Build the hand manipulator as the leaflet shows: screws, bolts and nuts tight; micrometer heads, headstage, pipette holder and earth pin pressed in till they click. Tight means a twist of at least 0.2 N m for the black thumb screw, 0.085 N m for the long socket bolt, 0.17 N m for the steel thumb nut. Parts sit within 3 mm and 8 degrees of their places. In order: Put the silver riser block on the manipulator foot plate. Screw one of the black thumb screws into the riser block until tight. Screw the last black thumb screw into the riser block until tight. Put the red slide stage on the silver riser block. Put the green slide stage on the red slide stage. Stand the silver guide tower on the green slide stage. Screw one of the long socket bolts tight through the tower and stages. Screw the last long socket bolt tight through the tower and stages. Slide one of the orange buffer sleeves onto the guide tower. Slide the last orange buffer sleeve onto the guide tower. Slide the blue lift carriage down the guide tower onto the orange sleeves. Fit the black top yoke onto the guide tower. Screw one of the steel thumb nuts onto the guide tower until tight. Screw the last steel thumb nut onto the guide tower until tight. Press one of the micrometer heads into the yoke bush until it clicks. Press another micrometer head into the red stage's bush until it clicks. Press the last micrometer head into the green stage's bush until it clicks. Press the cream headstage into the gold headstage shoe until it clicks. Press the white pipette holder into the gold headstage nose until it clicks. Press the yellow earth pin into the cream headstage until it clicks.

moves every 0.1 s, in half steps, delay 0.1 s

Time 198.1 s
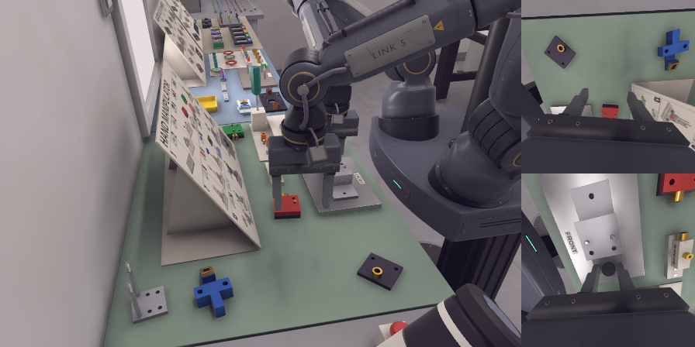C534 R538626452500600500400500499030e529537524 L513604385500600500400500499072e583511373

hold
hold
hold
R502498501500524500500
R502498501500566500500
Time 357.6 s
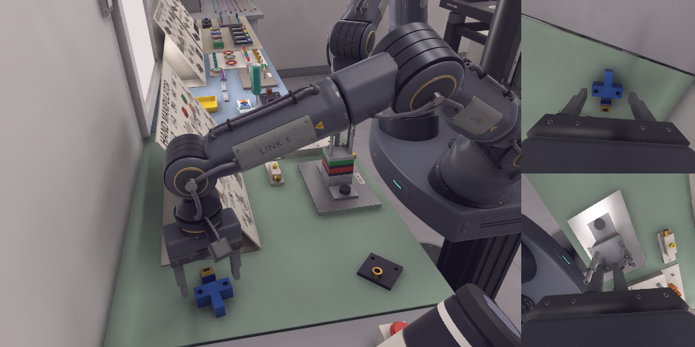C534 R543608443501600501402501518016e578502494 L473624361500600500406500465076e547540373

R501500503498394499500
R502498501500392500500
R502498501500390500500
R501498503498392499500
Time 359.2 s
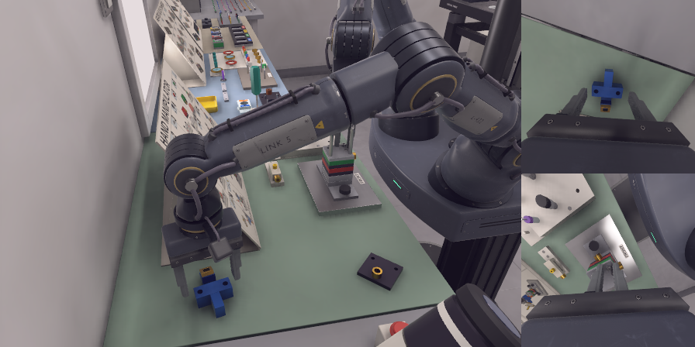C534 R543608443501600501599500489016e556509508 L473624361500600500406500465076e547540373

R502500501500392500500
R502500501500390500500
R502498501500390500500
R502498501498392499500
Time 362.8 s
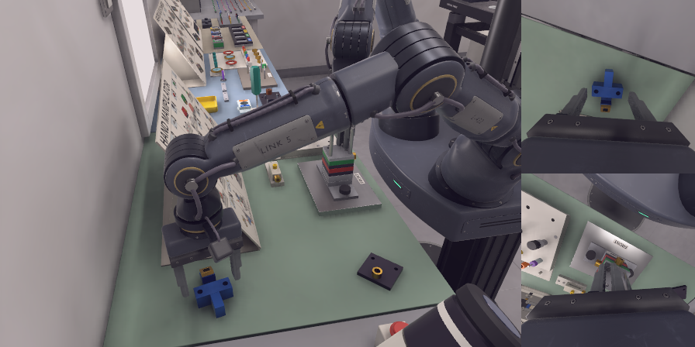C534 R543608443501600501540500408009e563506504 L474624361500600500406500465076e547540373

R497498501501608503500
R497498501501608503500
R499498502501612503500
R501498503501608503500
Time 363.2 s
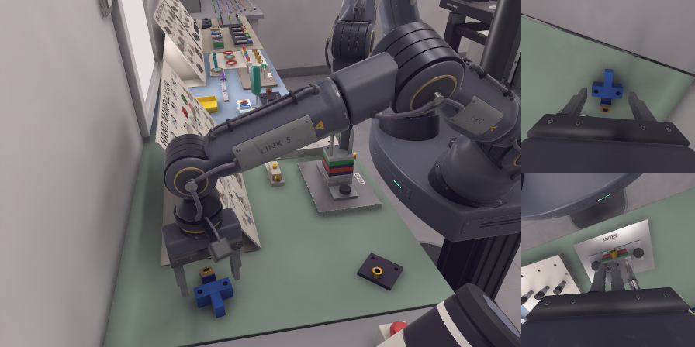C534 R543608443501600501461501408009e568504501 L473624361500600500406500465076e547540373

R502498501501612503500
R502498501500608500500
R502498501500612500500
R500498500499610502500
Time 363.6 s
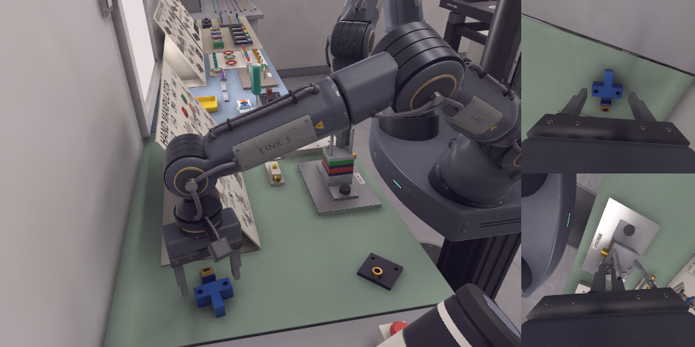C534 R543608443502600501410502456009e574503497 L473624361500600500406500465076e547540373

R500498500501610503500
R500498500501602503500
R500498500499564502500
hold
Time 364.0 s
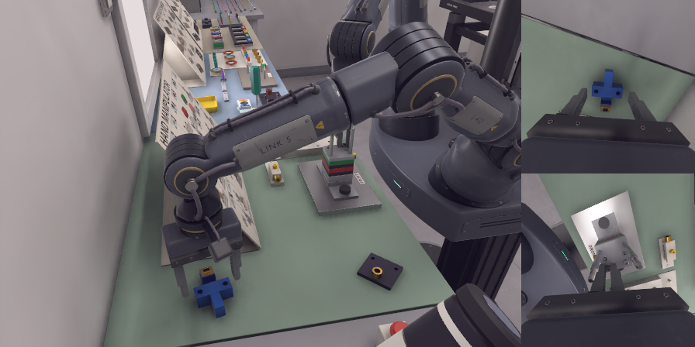C534 R543608443501600500403501523009e579502493 L474624361500600500406500465076e547540373

hold
hold
R499498502502500501510
hold
hold
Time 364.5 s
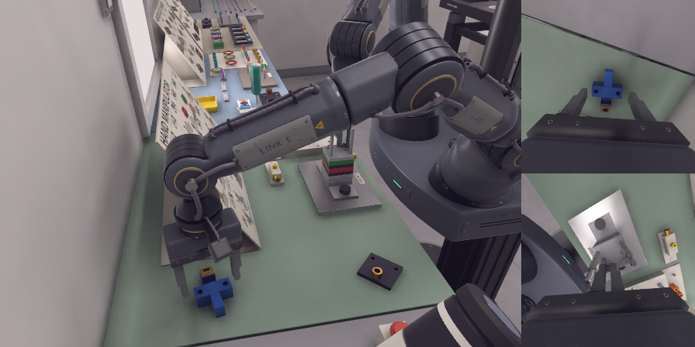C534 R543608443501600501403501524008e579502493 L474624361500600500406500465076e547540373

hold
hold
hold
hold
hold
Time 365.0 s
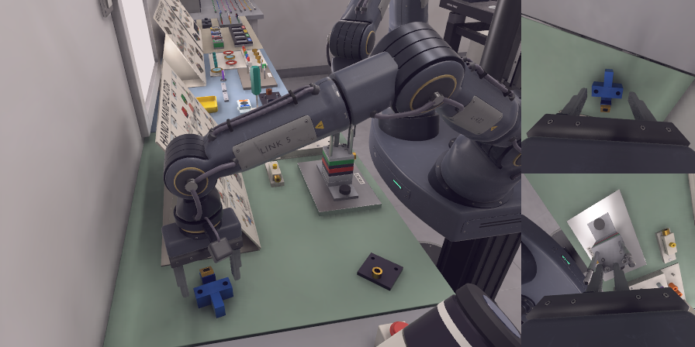C534 R543608443501600501403501524018e579502493 L473624361500600500406500465076e547540373

R502488501
R497478505
R481476526497494501500
R461484550497490501503
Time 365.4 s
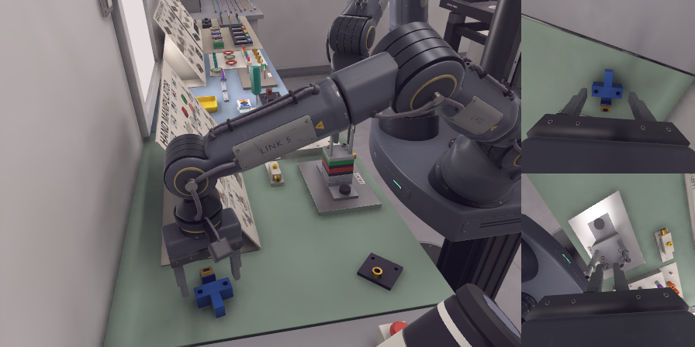C534 R541605444500600501402500522018e579501496 L474624361500600500406500465076e547540373

R443500573500486500500
R433514581500484500500
R430520586500484500500
R431520585500484500503
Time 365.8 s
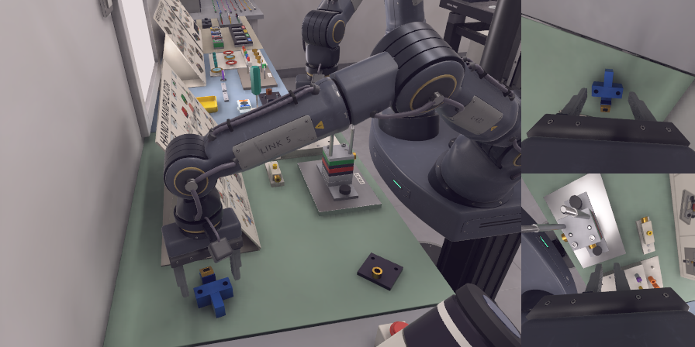C534 R527607461501600500401501511021e574502504 L473624361500600500406500465076e547540373

R430524586500482500500
R431528585499482502500
R432530583501484503500
R431532585501484503500
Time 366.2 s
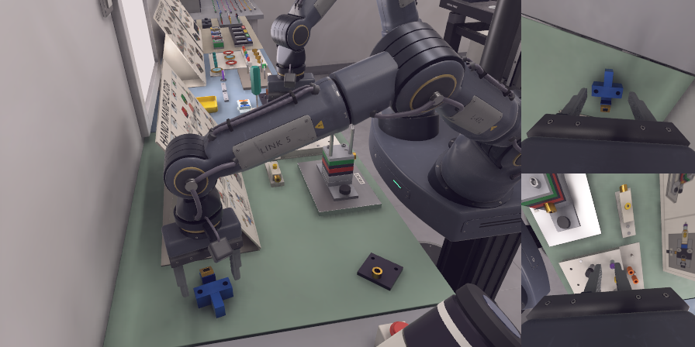C534 R512613479501600500400501498023e566505508 L473624361500600500406500465076e547540373

R433532581499484502500
R438534575500484500503e447528523
R457540553500488500500
R477542529
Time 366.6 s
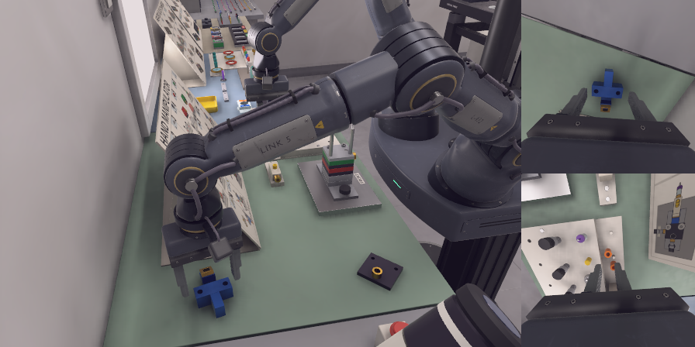C534 R499621494501600500401501487023e555510512 L473624361500600500406500465076e547540373

R492526512501498503500
hold
hold
R503498499500500500500
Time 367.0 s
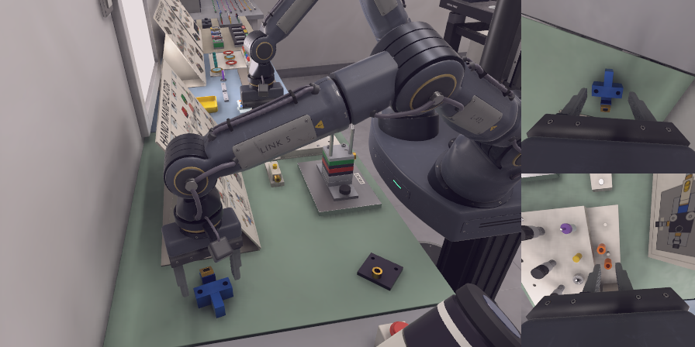C534 R498624495500600500401500486026e553511512 L474624361500600500406500465076e547540373

R502500501
hold
hold
hold
R502520501
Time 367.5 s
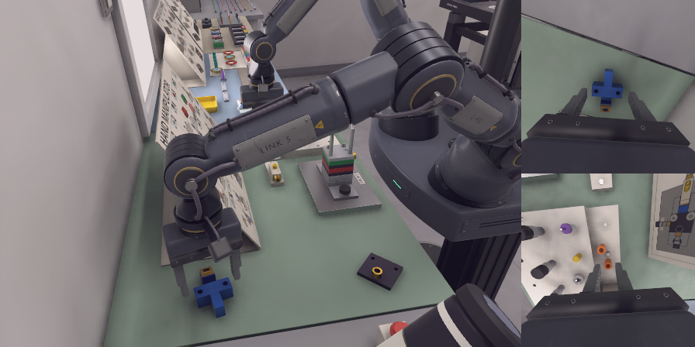C534 R498624495500600500401500486026e553512512 L473624361500600500406500465076e547540373

R503540504500500500474
R501532503
hold
R502498501
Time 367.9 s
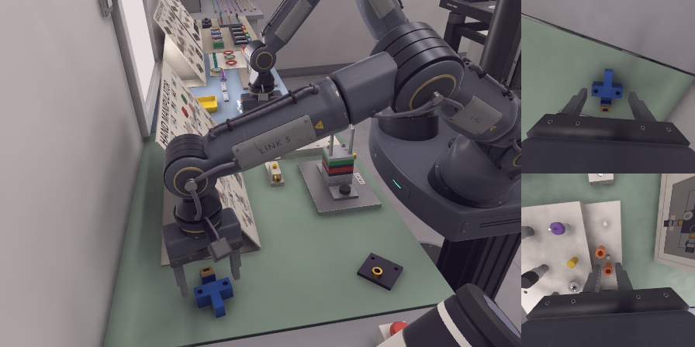C534 R498630495500600500401500486021e549514511 L473624361500600500406500465076e547540373

hold
hold
hold
hold
R502484501
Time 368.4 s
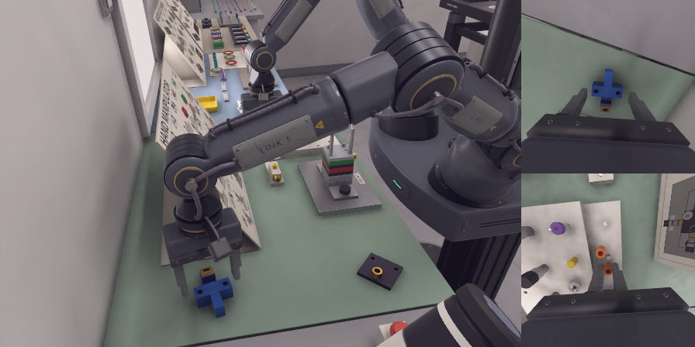C534 R498630496500600500401500486015e550514511 L473624361500600500406500465076e547540373

R504466495500498500500
R517446475500490500500
R531434448500482500500
R545430424500474500500
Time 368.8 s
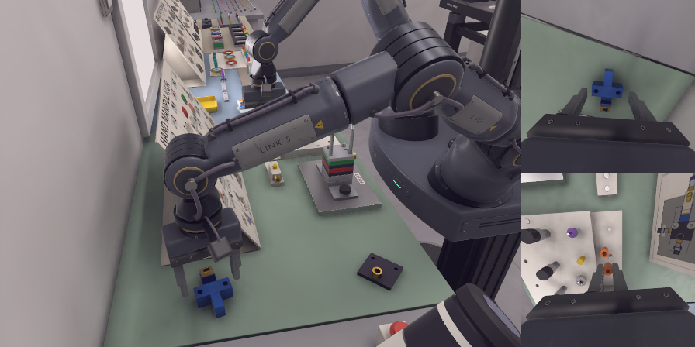C534 R501620490500600500402500480015e557509511 L473624361500600500406500465076e547540373

R551434411500468500500
R554436410500466500500
R555434409501466498500
R555436409499468497500
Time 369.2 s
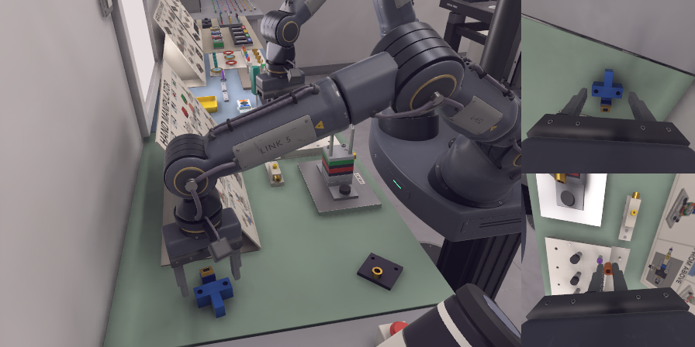C534 R514604468500600501411500454015e566505509 L474624361500600500406500465076e547540373

R555436409498468499500
R555434409500468500500
R555434409500468500500
R553436408500466500500
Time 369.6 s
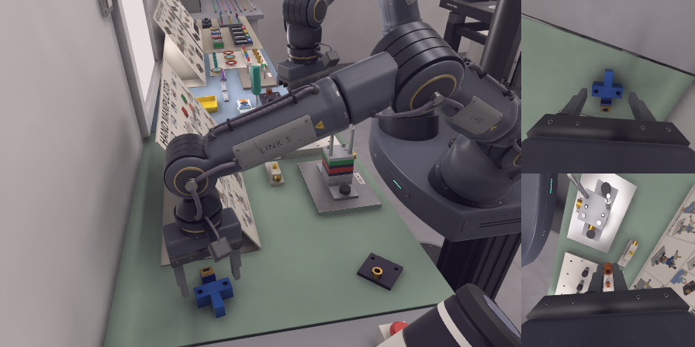C534 R525590448500600500425500434015e571503506 L473624361500600500406500465076e547540373

R551442411498468499500
R542464429499474497500
R530490455501484498500
R517500479500492500500
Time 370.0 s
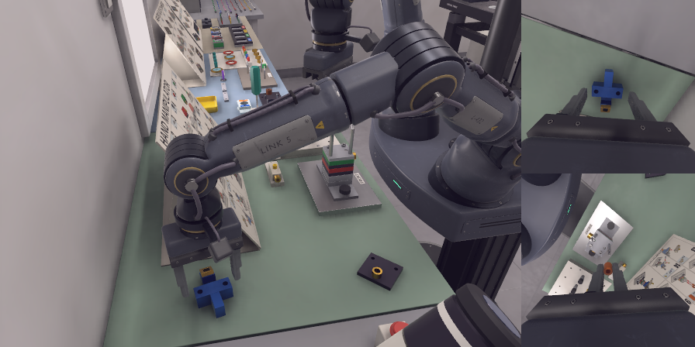C534 R532584435501600501436501423015e572503499 L473624361500600500406500465076e547540373

hold
hold
R501500503
hold
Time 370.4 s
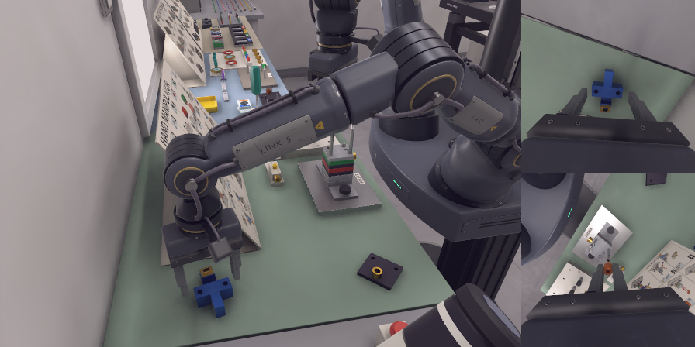C534 R533584435500600500437500422015e572503499 L473624361500600500406500465076e547540373

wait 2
R506502496
R511508492
R510512494
R504514500
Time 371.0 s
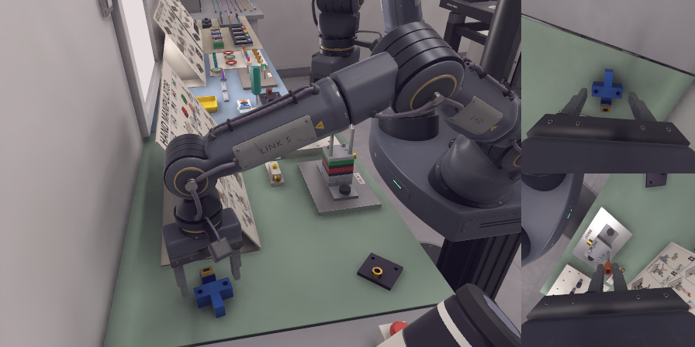C534 R534586433500600500437501422015e572503498 L474624361500600500406500465076e547540373

R501520503
R501526503
R501522503
R501514503
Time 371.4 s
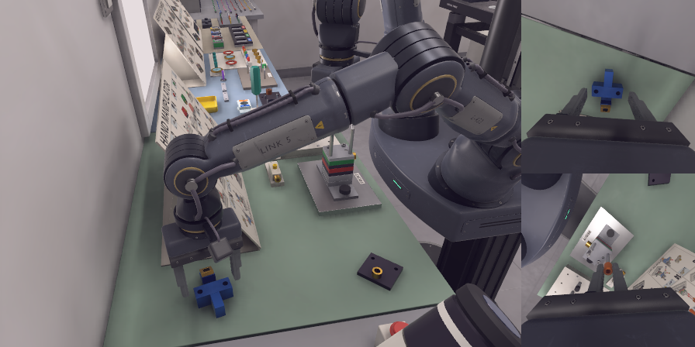C534 R534591433500600500437501422015e571504497 L473624361500600500406500465076e547540373

R503510504
R502508501
R502504501
hold
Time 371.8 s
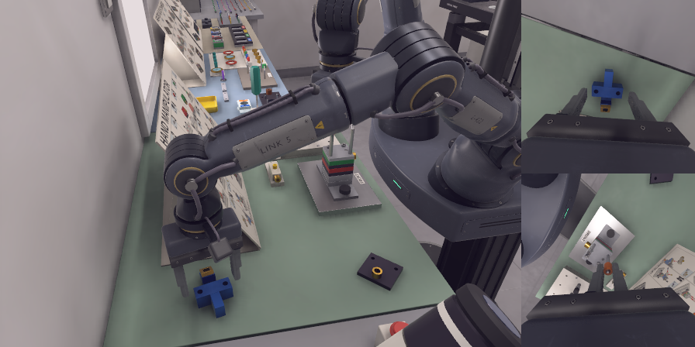C534 R534593433500600500437501422015e570504496 L473624361500600500406500465076e547540373

hold
R502516501
R501532503
R501542503
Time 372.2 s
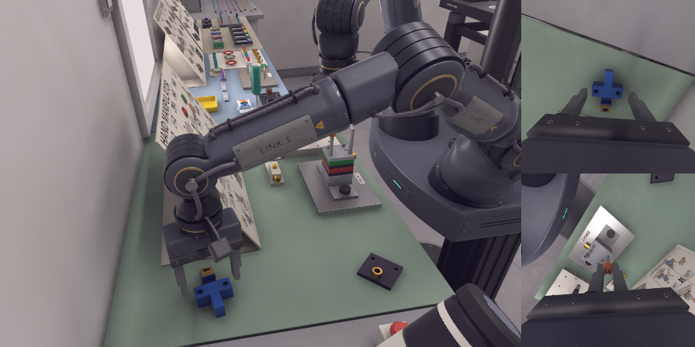C534 R534596433500600500437501422015e569504495 L474624361500600500406500465076e547540373

R502542501
R502540501
R502534501
R502524501
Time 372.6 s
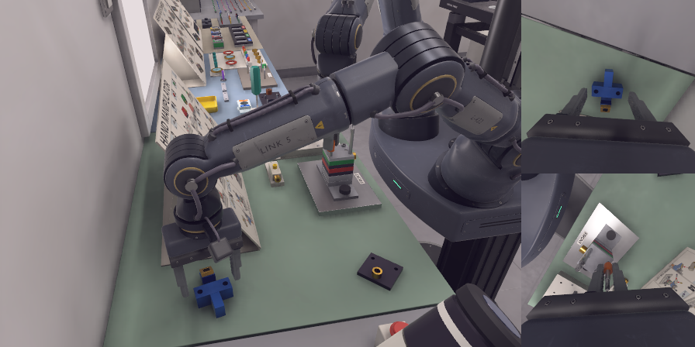C534 R534605433500600500437501422015e567506492 L473624361500600500406500465076e547540373

R501514503
R501506503
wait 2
R502500501500500500510
R502500501500500500509
hold
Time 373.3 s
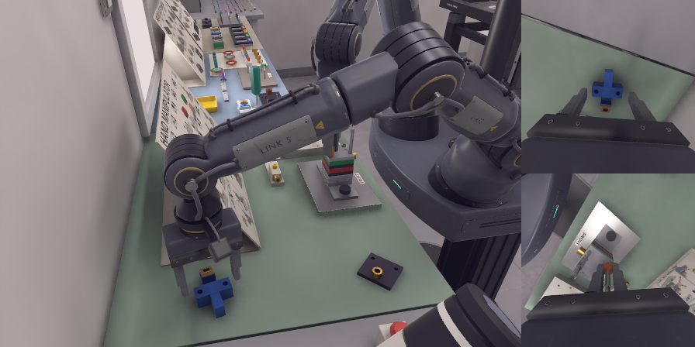C534 R534607433500600500437500422015e567506491 L473624361500600500406500465076e547540373

hold
hold
hold
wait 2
R503478504
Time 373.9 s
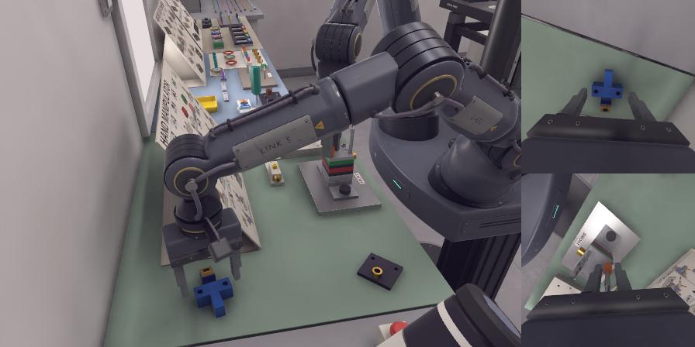C534 R534607433500600500437501422024e567506491 L473624361500600500406500465076e547540373

R497460507499498502500
R474466527499490502500
R448488553500482500500
R431510576500476500500
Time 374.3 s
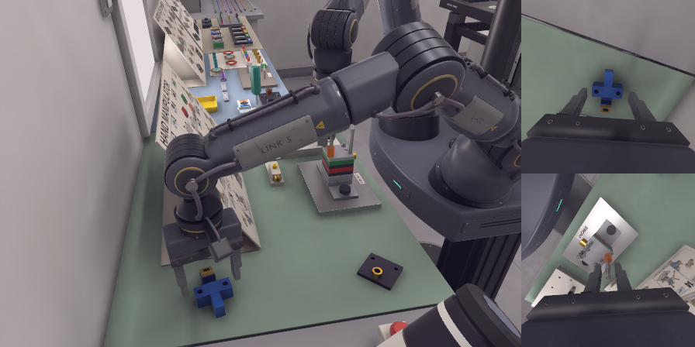C534 R526601441500600500445500417024e566505497 L473624361500600500406500465076e547540373

R426526586500472500500
R432536596500470500500
R440538602500470500500
R451540607500470500500
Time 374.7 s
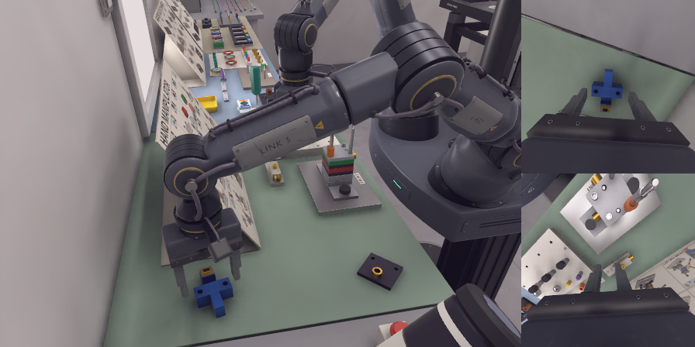C534 R512609461500600500464500407024e560507506 L473624361500600500406500465076e547540373

R456542612500470500500
R457542608499472502500
R460542603501472503500
R470546577502480501500
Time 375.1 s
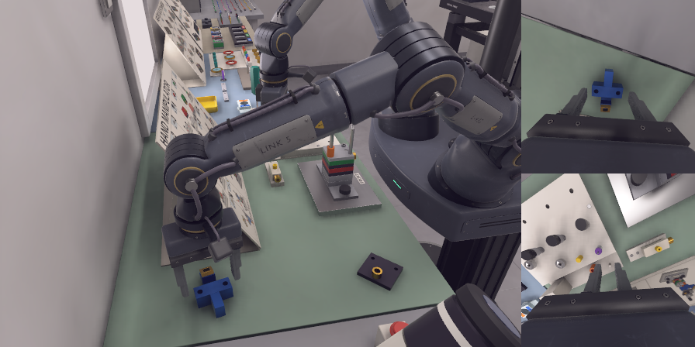C534 R504617481500600499482499402024e556510516 L473624361500600500406500465076e547540373

R484548548500488500500
R495530520500494500500
hold
hold
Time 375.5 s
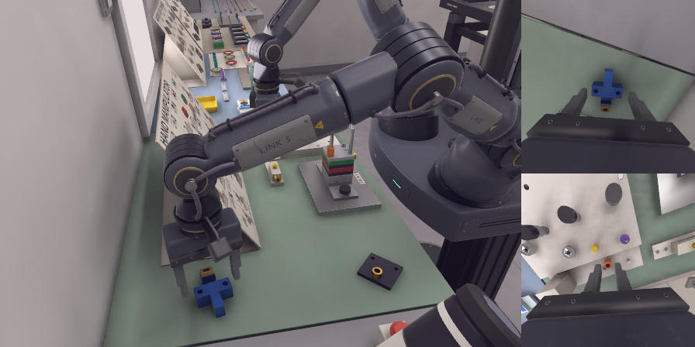C534 R502624487500600500488500401024e552513517 L473624361500600500406500465076e547540373

hold
hold
R502522501
R501540503500500500476
R501532503
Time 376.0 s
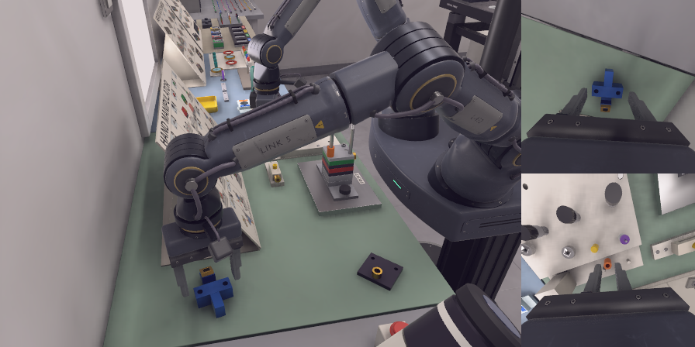C534 R502627487500600500488500401024e549514516 L474624361500600500406500465076e547540373

hold
hold
hold
hold
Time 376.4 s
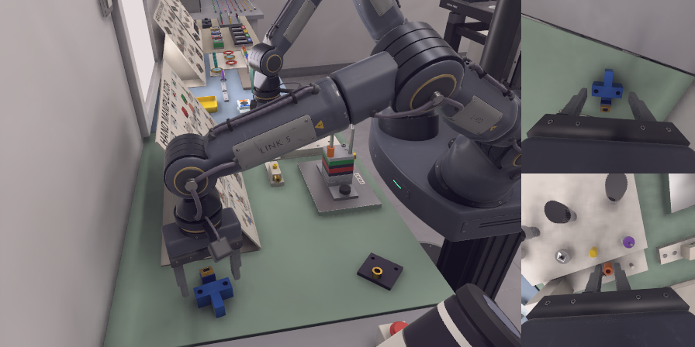C534 R502630488500600500488500401015e549515516 L473624361500600500406500465076e547540373

hold
hold
R502484501
R504466497
R515446483
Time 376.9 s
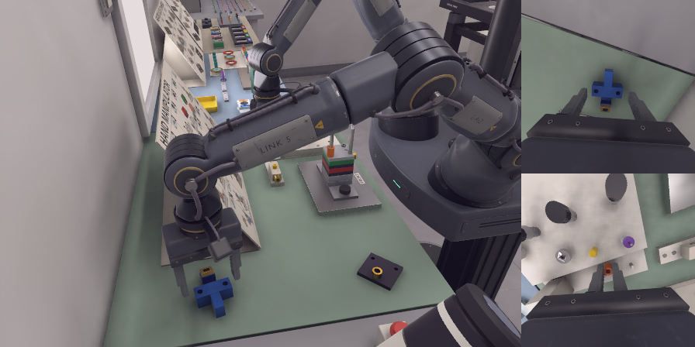C534 R502628487500600500488500401014e550513516 L473624361500600500406500465076e547540373

R530432465
R545428448500502500500
R552428438
R553428435
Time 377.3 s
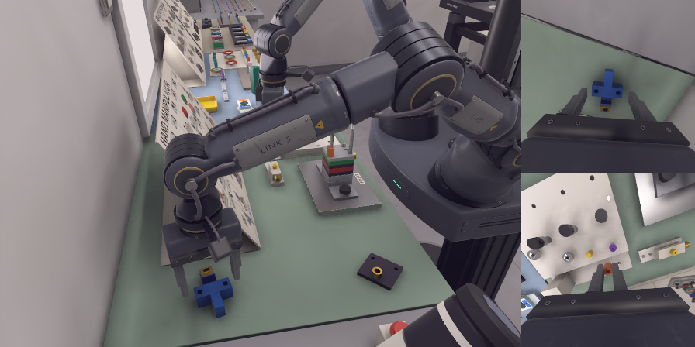C534 R510612477500600500487500401014e561507516 L474624361500600500406500465076e547540373

R555430435
R556428434
R553428435
R553428435500502500500
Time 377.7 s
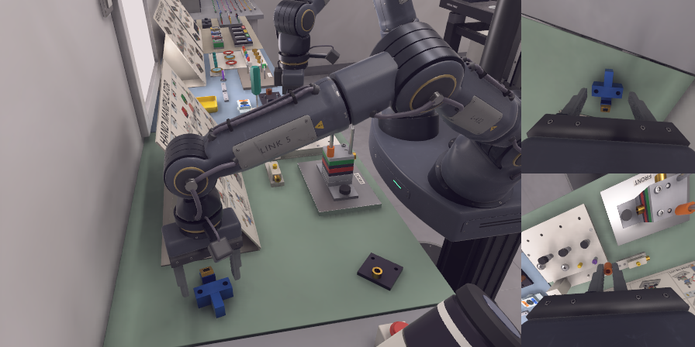C534 R521596463500600500487500401014e569504515 L474624361500600500406500465076e547540373

R555430435
R558434430
R559444428
R563464424499502497500
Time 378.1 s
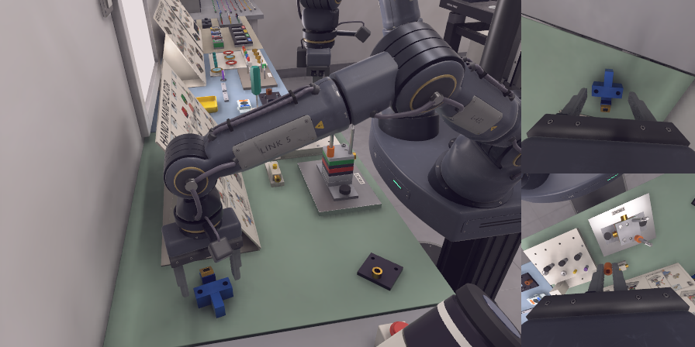C534 R533583448500600500486500401014e573502512 L473624361500600500406500465076e547540373

R562486425
R550508442
R530520465
R515518487
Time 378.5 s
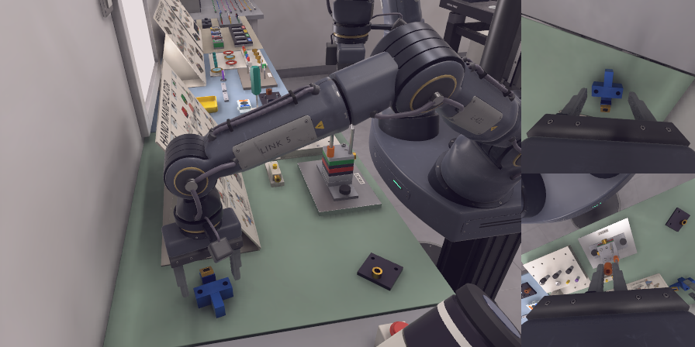C534 R543582436501600500485500401014e573502504 L474624361500600500406500465076e547540373

R505506498e491502500
hold
hold
hold
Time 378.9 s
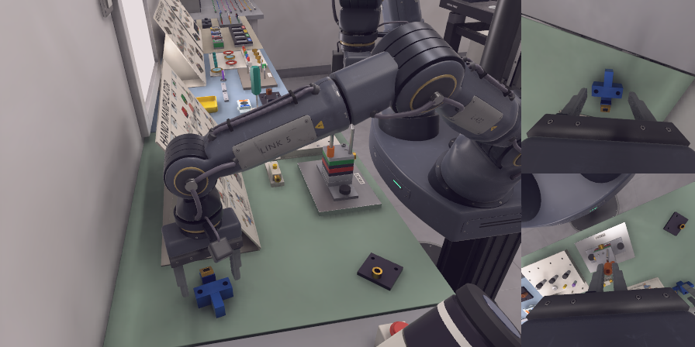C534 R544584435501600500485500401014e572503504 L473624361500600500406500465076e547540373

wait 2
R508504502
R513510500501500503500
R512512499
R504514500
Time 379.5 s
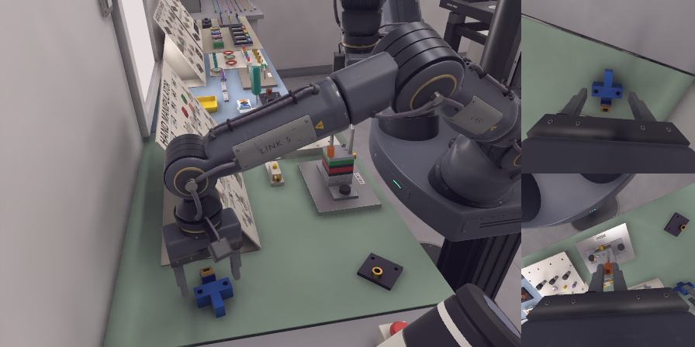C534 R545586434500600500485500401014e572502504 L474624361500600500406500465076e547540373

R501522503
R501528503
R501522503
R502512501
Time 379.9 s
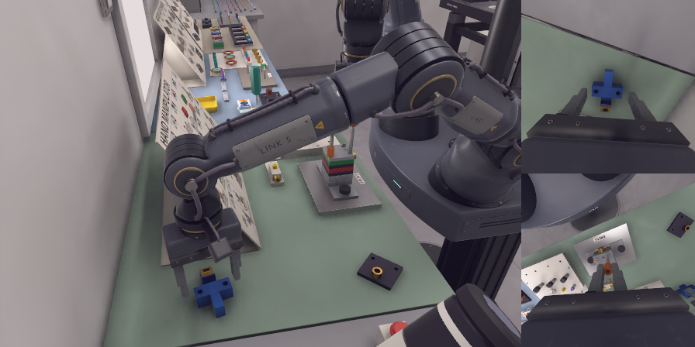C534 R545590434500600500485500401014e571503502 L473624361500600500406500465076e547540373

R504510502
R504512502
hold
hold
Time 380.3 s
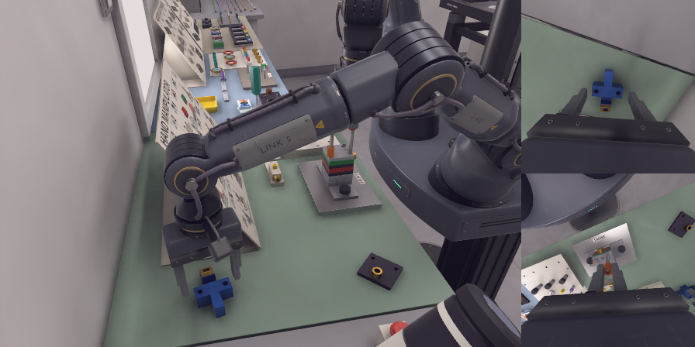C534 R545591434499600500485500401014e571503502 L474624361500600500406500465076e547540373

R503506504
R505502504
hold
hold
hold
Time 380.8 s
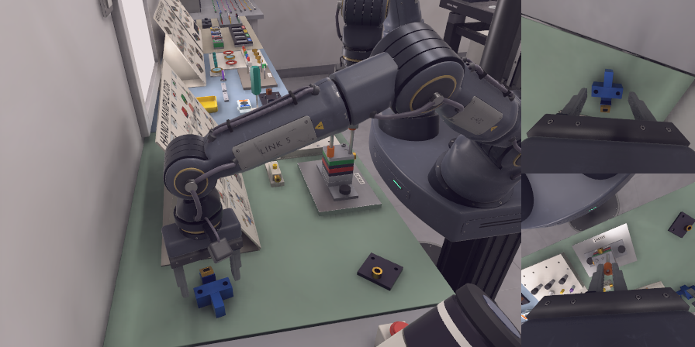C534 R545591435500600500485500401014e571503502 L473624361500600500406500465076e547540373

R501498503
hold
R499498502
hold
R500500500
hold
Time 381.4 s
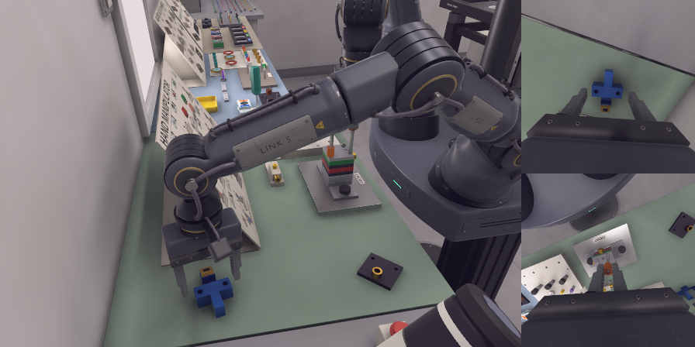C534 R545591434500600500485500401014e571503502 L474624361500600500406500465076e547540373

R500500500
R503500499
hold
hold
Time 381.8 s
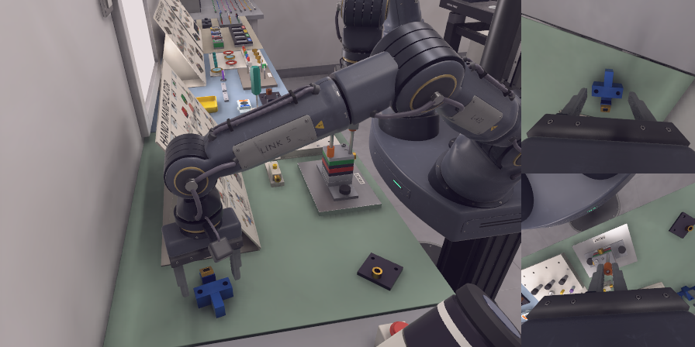C534 R545592434500600500485500401014e571503502 L473624361500600500406500465076e547540373

R504498502
hold
R503500504
hold
R501500503
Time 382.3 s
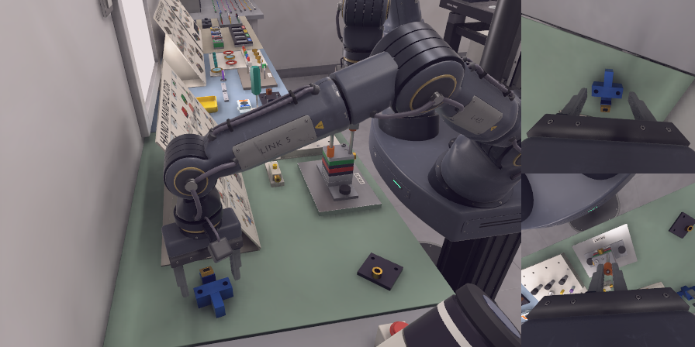C534 R545592434500600500485500401014e571503502 L473624361500600500406500465076e547540373

R499502502
R499506502
hold
hold
